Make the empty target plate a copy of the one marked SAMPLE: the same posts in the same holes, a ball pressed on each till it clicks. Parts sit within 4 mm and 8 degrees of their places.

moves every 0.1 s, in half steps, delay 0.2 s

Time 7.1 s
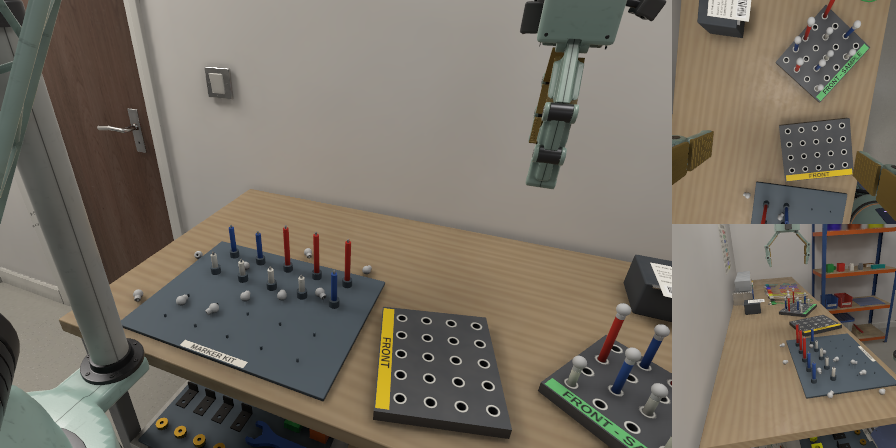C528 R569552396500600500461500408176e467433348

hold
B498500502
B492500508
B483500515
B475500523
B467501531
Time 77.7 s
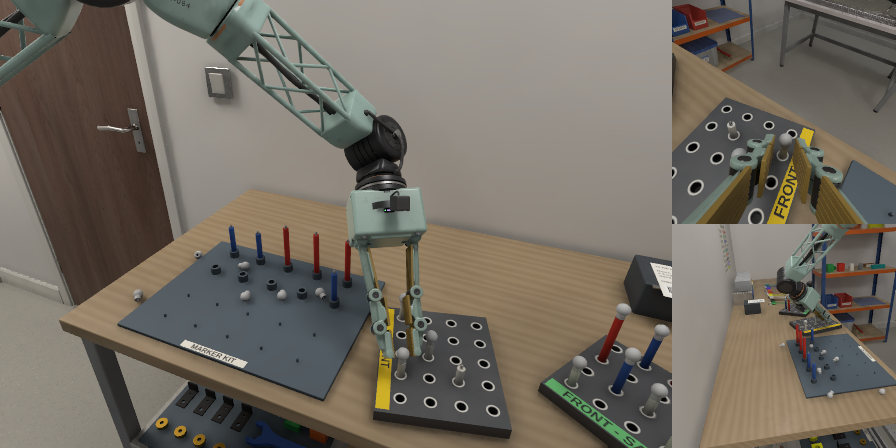C528 R521617374509569428401500488028e423488407

R464470527531504500500
R447478530545506501500
R429486534555508501500
R416494541561508501500
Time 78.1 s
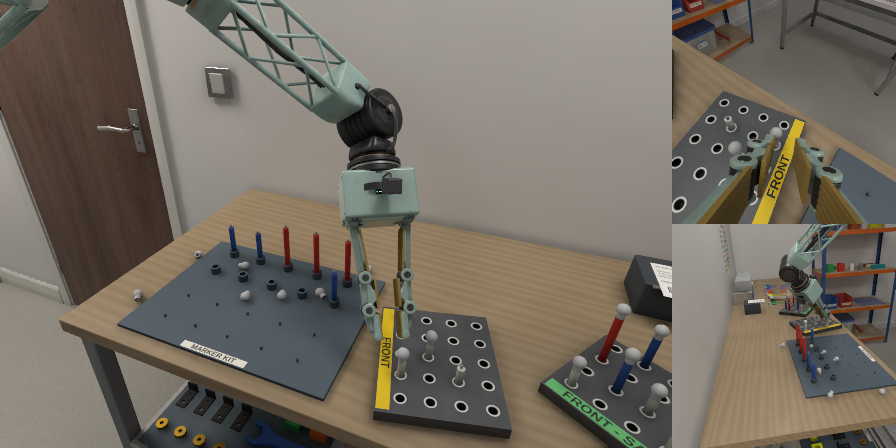C528 R513610379508582443400503490028e413474401

R402494547563508501500
R400498546563508503500
R410502540558508504500
R419504534554508505500
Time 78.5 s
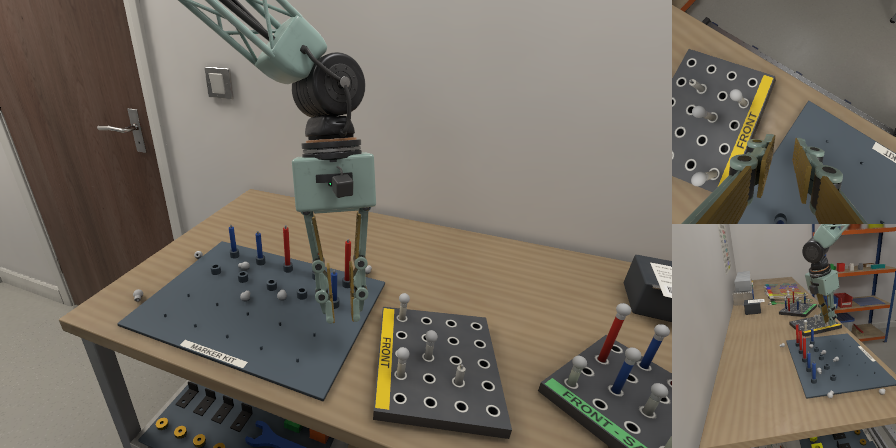C528 R493609389507598480400507497028e396454388

R425504533552506507500
R428504532548506506500
R428506532546506504500
R427508534544506503500
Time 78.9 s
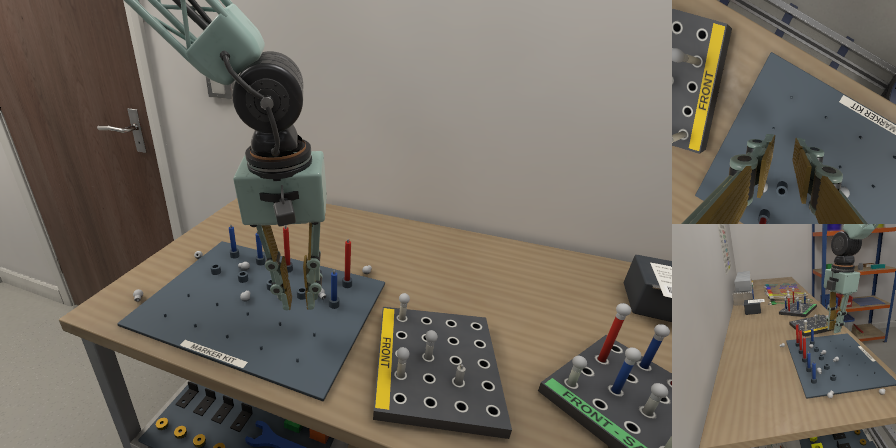C528 R478610396506599510400506503028e388447379

R432508531544504503500
R438510532546504504500
R443512529546504504500
R447516530542504503500
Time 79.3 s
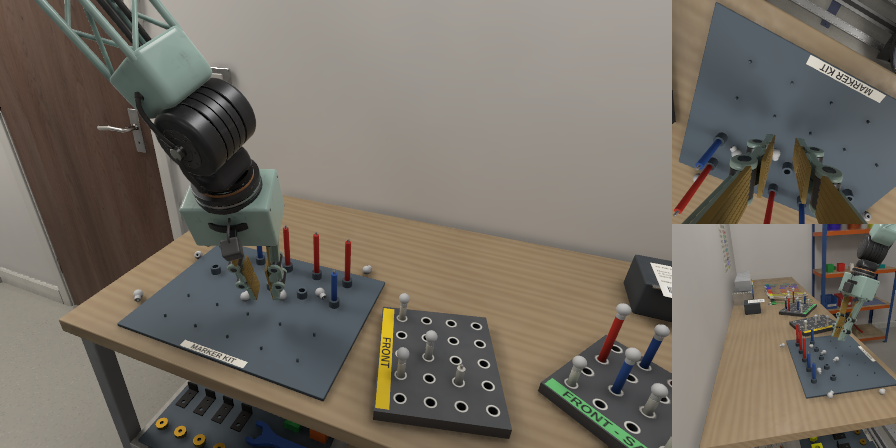C528 R461612404507590542400504509028e382443368

R457522530534502503500
R469528528520500502500
R481526523510500502500
R491520514
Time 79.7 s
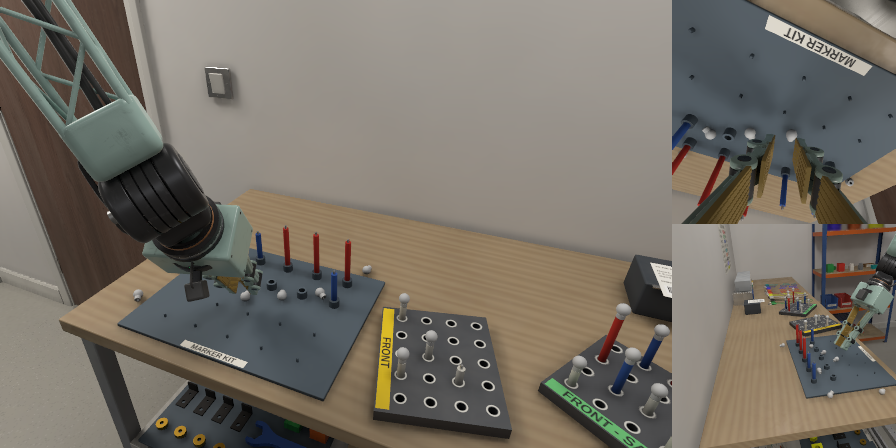C528 R452616409508579560401501512028e386445362

R499512506
hold
R500500500
hold
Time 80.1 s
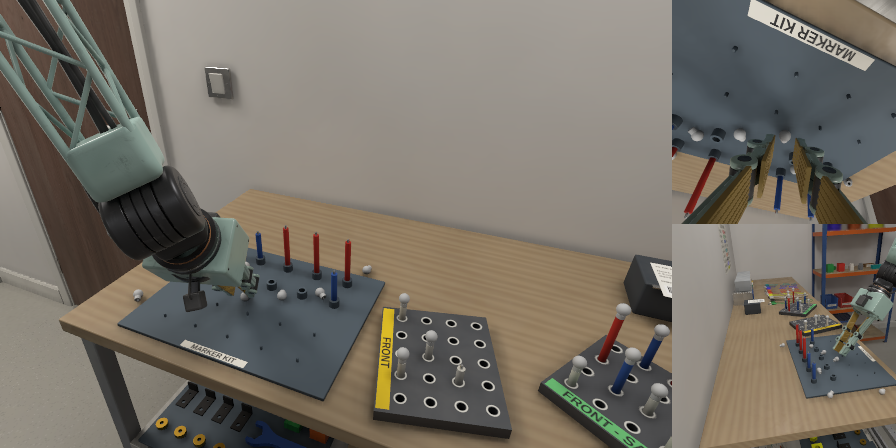C528 R451620412508578562401500512028e390448362

hold
R501508506
R503518513
R504522517
R503520517
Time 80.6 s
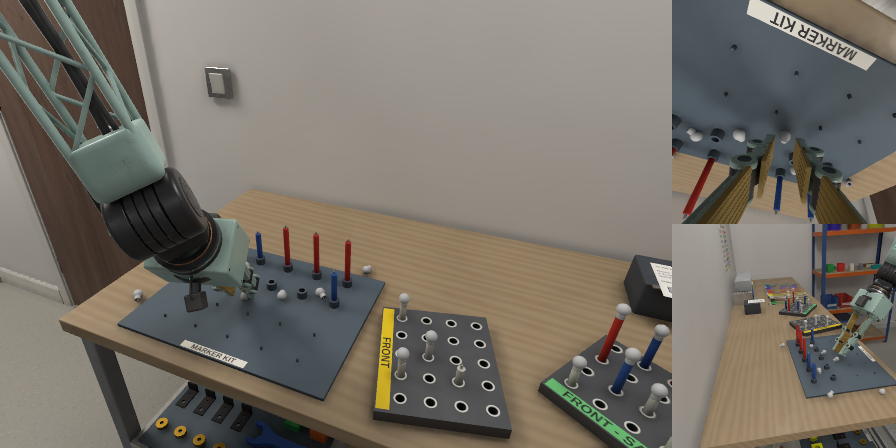C528 R451621413507578562401500512028e391449363

R501514515
R500512510
R499506504
R502504502500500500472
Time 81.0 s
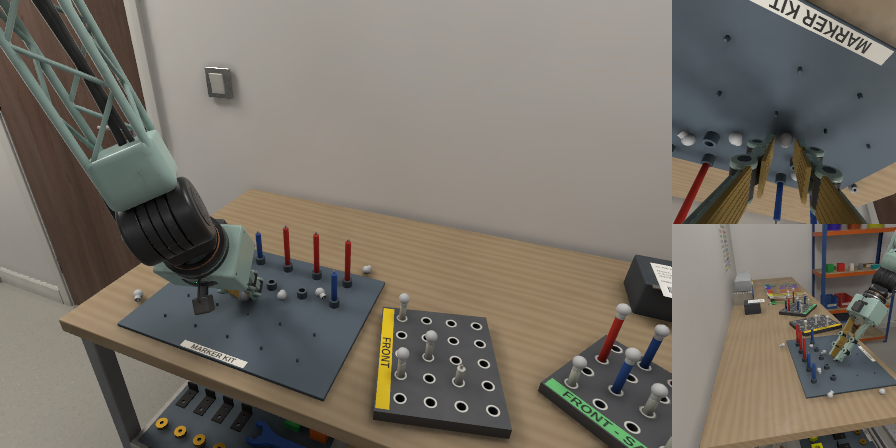C528 R451625417507578562401500512028e395452365

hold
hold
hold
R500494500
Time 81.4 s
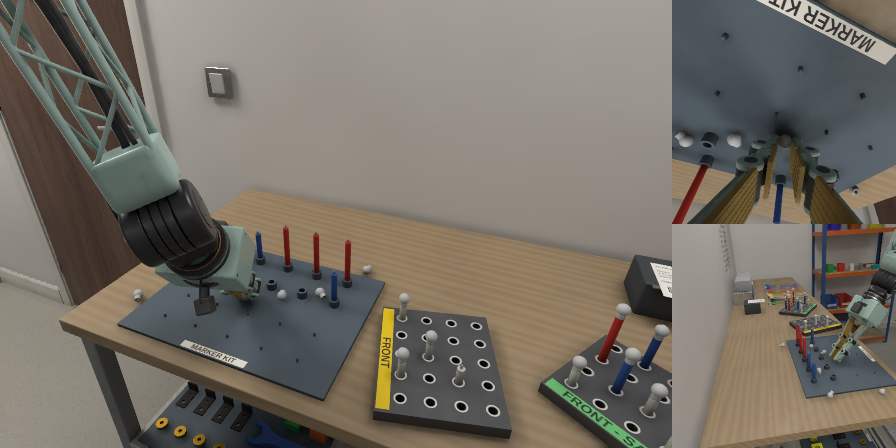C528 R451625417507578562401500512017e396452366

R502472498
R512450492494498499500
R537446479482490496500
R562458466471484494500
